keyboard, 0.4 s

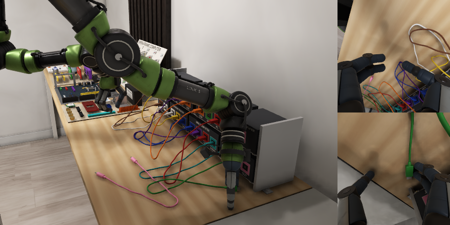R 172 509 714, 5 100 -1, 22 0 98, 87, tips 0 -52 146, 12 52 146, -12 51 147. L -213 410 1101, 3 100 -2, 58 0 81, 32, tips 0 25 130, 12 -24 131, -12 -24 131. Base. Camera 1305, 0 36 93, 100 0 0

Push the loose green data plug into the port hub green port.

R> a12 r1 s24 x1
